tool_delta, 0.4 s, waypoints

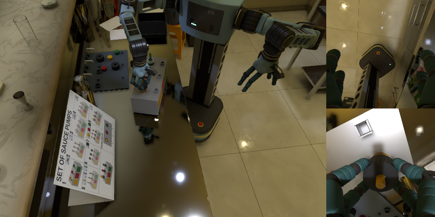R -107 820 779, 0 100 0, -52 0 -85, 31, tips 19 -23 130, 19 24 131, -19 23 130, -19 -23 130. L 381 663 633, 0 100 1, -96 0 -27, 112, tips 19 66 131, 19 -66 131, -19 -66 131, -19 66 131. Base. Camera 1000, 0 80 60, 100 0 0

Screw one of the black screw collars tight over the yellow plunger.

R500501513500500500485t500508498i501486496m501487496r501513496 L500500500 B500500500
